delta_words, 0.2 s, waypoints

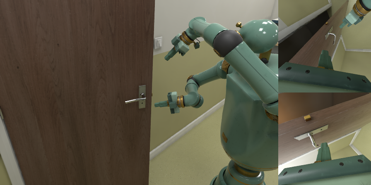R 103 585 1032, -94 27 22, 24 96 -17, 0. L 147 315 1044, -60 77 23, 3 31 -95, 0. Camera 1574, 0 44 90, 100 0 0

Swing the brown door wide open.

R right 16 down 22 away 48 ccw 6 L right 0 tipaway 0 open 1
